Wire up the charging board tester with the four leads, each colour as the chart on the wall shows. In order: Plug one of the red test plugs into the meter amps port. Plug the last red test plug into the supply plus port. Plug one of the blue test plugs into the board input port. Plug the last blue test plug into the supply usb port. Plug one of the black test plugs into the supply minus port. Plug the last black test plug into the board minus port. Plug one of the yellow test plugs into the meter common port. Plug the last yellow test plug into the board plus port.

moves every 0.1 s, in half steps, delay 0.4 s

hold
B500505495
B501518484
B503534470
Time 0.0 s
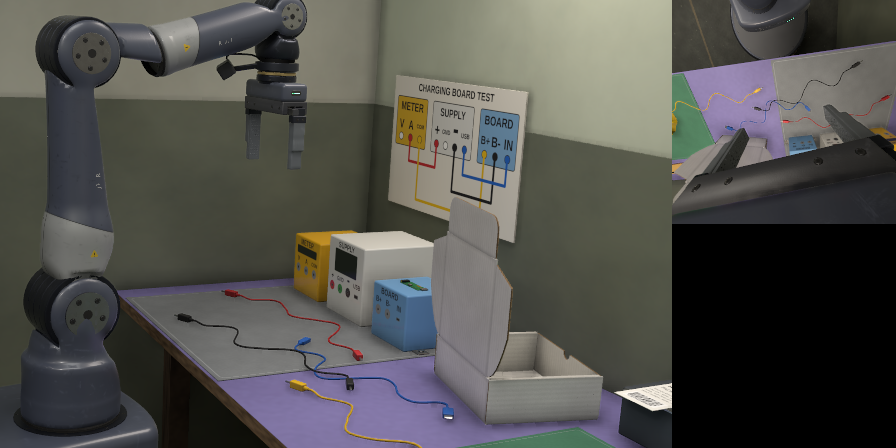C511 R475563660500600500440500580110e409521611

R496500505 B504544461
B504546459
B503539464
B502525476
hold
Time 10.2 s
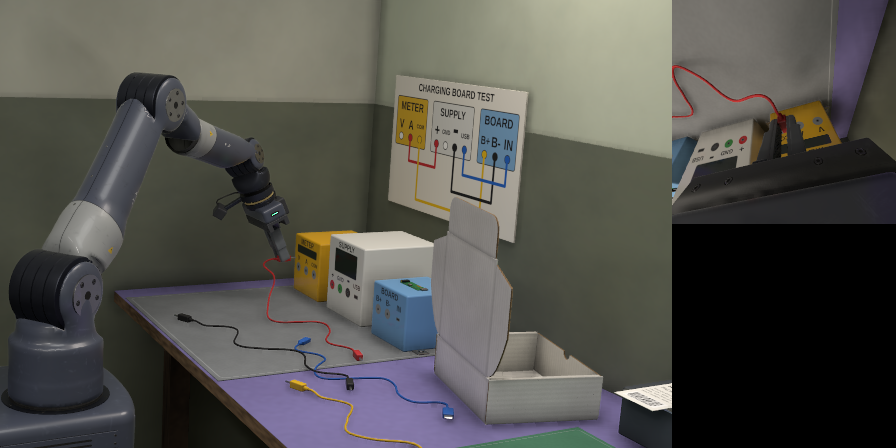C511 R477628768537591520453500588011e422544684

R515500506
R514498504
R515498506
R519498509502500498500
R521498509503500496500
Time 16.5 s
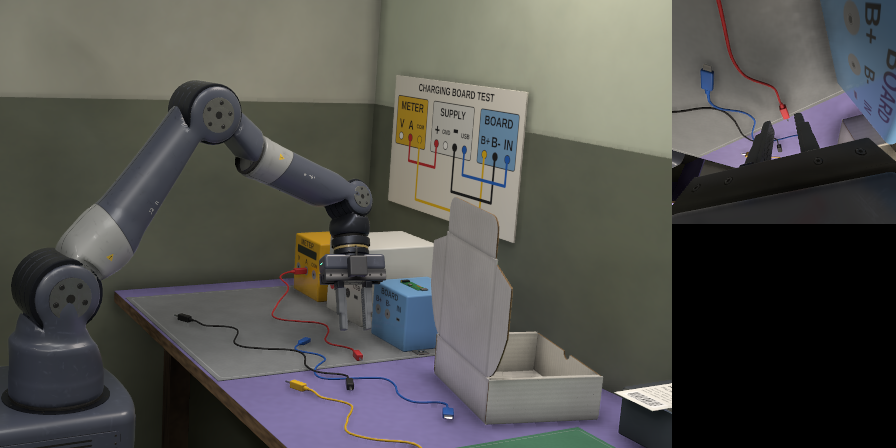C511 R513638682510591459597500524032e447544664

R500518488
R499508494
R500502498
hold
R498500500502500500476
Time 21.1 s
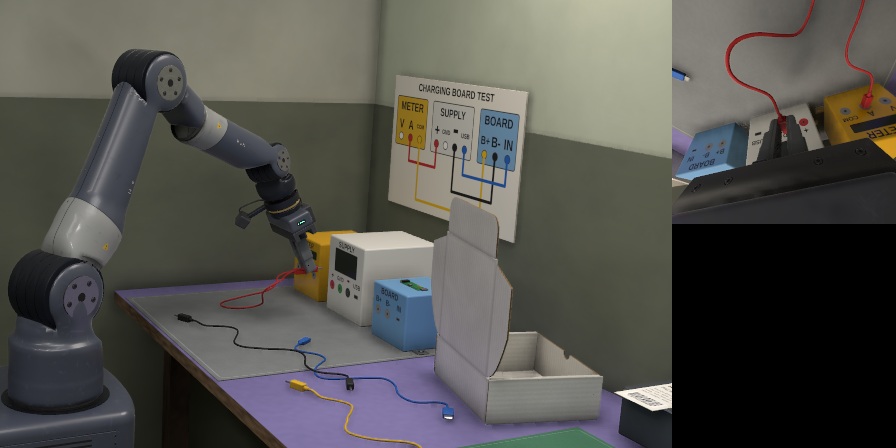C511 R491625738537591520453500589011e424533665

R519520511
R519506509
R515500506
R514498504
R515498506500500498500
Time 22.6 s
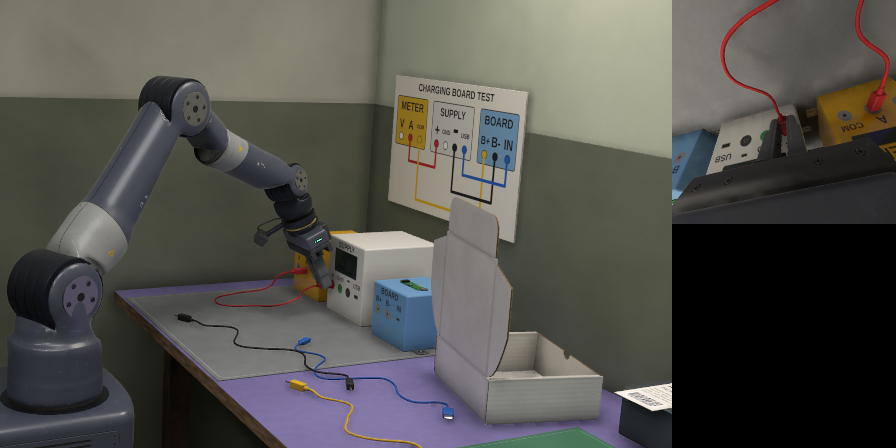C511 R499635749537591520453500588011e433544677

R497498495
hold
hold
R497498495498500500510
hold
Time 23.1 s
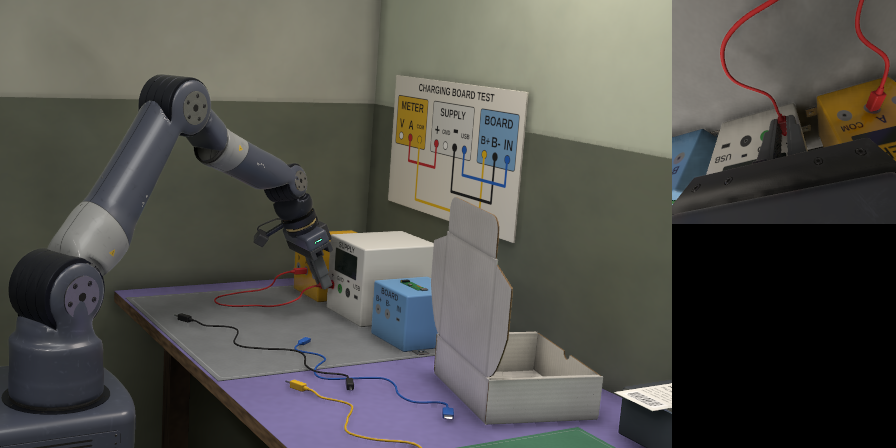C511 R499635749537590520453499588011e433543677

hold
hold
hold
R500498498
hold
hold
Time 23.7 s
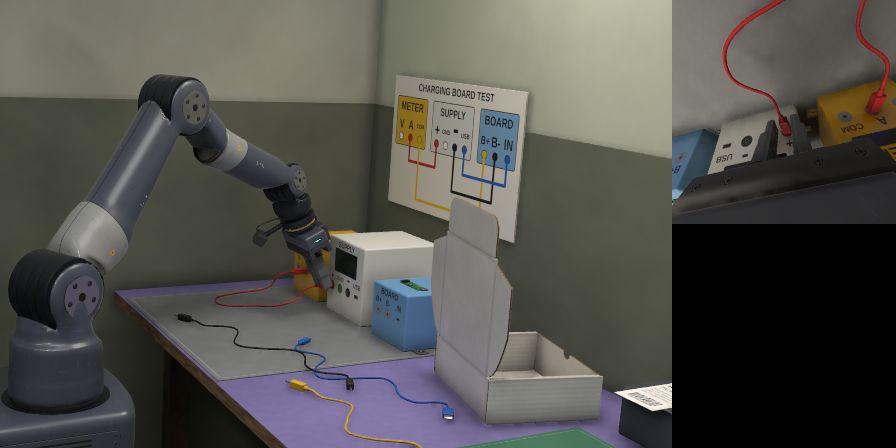C511 R498635749538591520453500588021e432543677

hold
R493482493
R486468484
R480460457500492502500
R476464428499482504512
R480476404499474504500
R484492389497470504500
R487500379495468503500
R487502381495466505500
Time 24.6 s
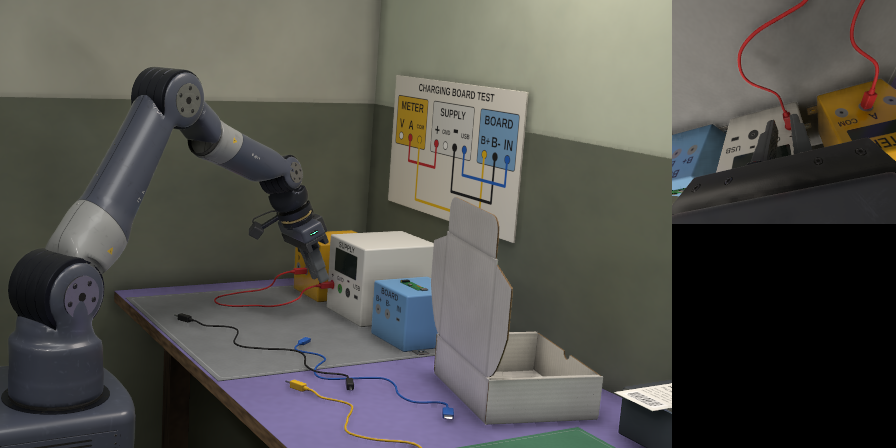C511 R496630745537591520451500587021e429538672

R485504379495466505500
R486510385493466503500
R489522397493468503500
R490532416495470503500
R497534453496476501500
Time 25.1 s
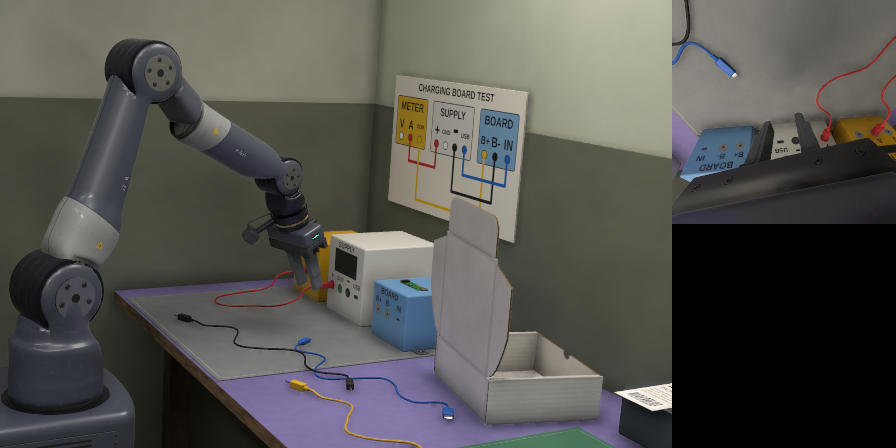C511 R491628712525593528426499567033e422526648

R500530486496486501500
R502520500498494502500
R502510500498496500500
hold
hold
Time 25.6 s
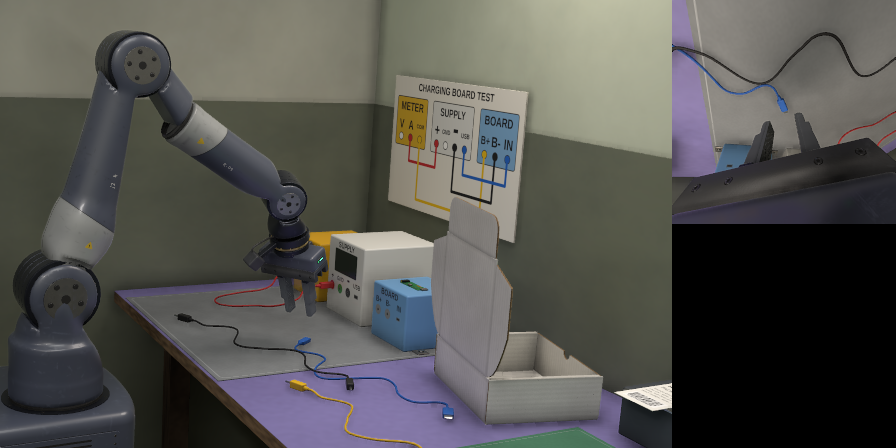C511 R489635691515594530411500546033e424526643

R498498500
hold
hold
hold
hold
hold
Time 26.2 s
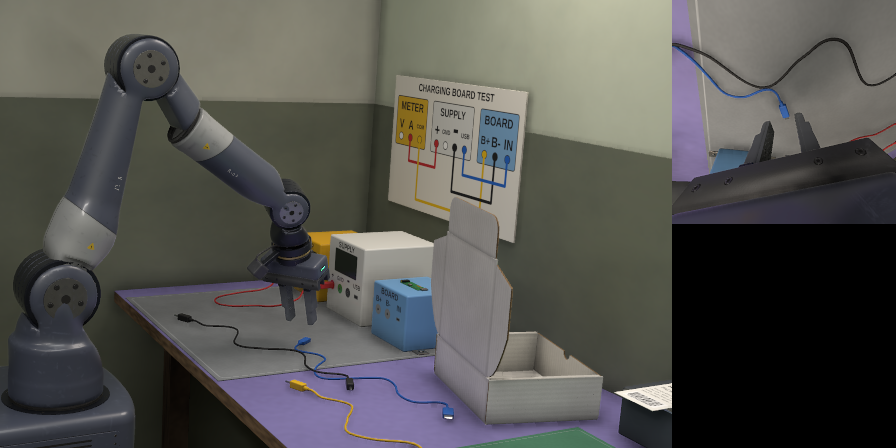C511 R489637691514595529410500544033e425526644

R501512504500500500492
R505528509
R504538511
R504542511502502500500
R505534509
R503522505
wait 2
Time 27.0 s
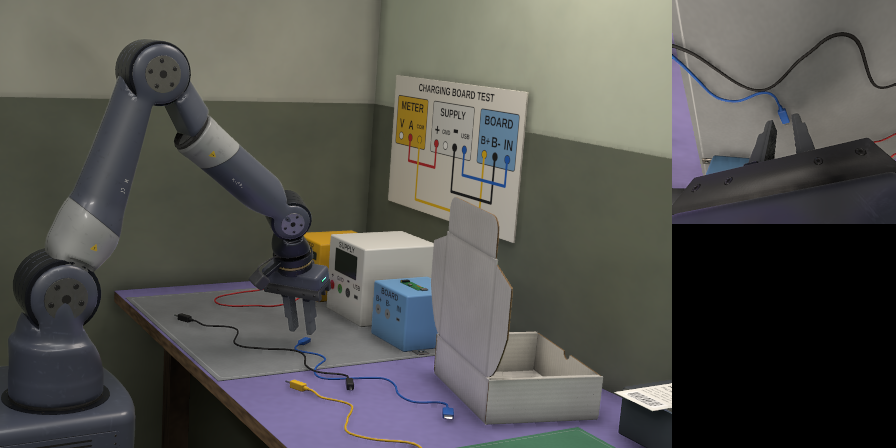C511 R490645694514595529411500545025e430529648

R500500498500500500475
hold
hold
R498498500
hold
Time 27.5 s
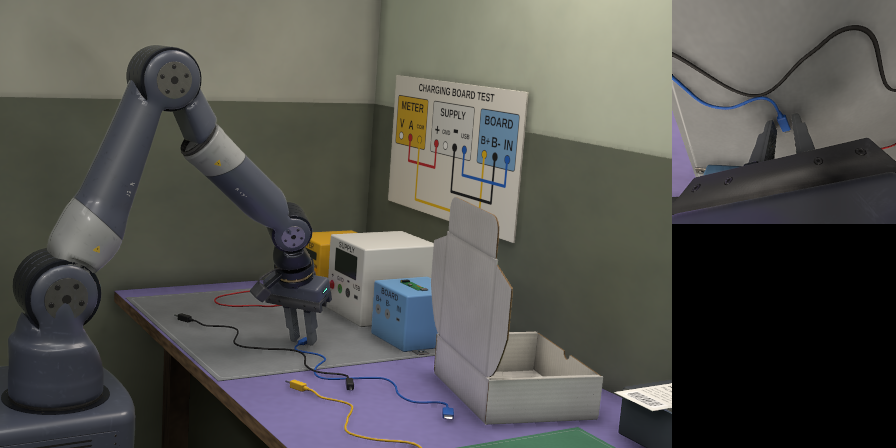C511 R491648694514594529411500545023e432530649

hold
hold
R498480500
R491462505
R471454522500504500500
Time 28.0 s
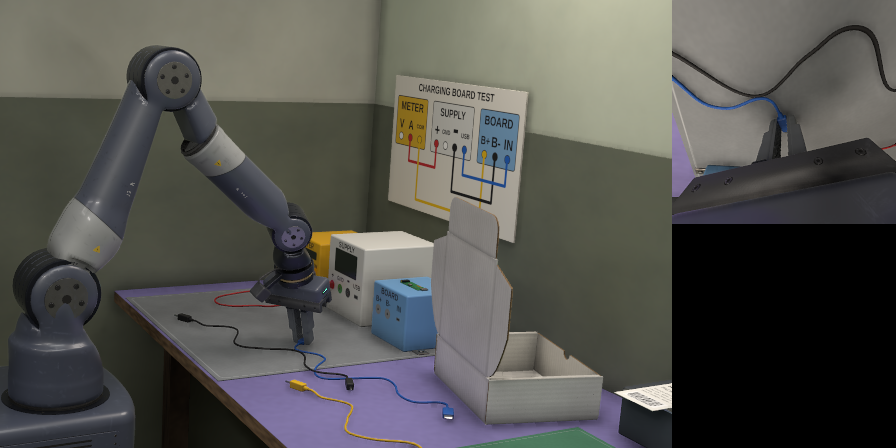C511 R491648694514595529411500545012e432530649

R450454539500510500500
R438460550500512500500
R429466554500512500500
R427470556500512500500
R429468558502514500500
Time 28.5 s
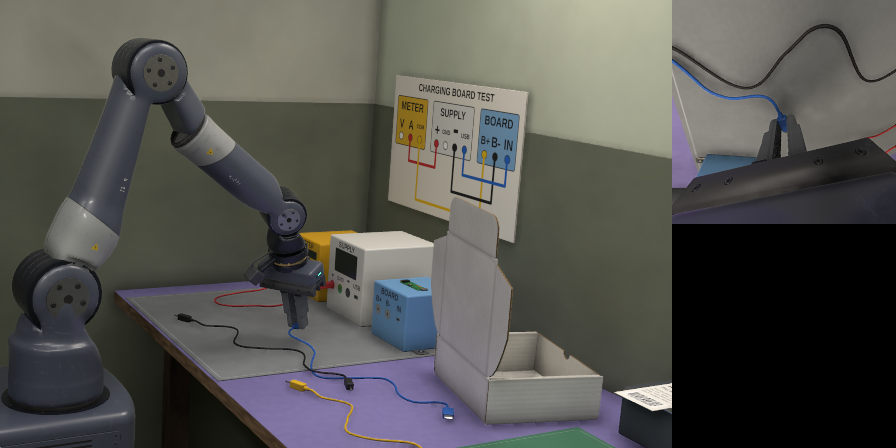C511 R485639699516595529412500548012e424527647

R438466562502516502500
R456466566502518502500
R506472555502518500500
R555476538500518500500
R585486498500518500500
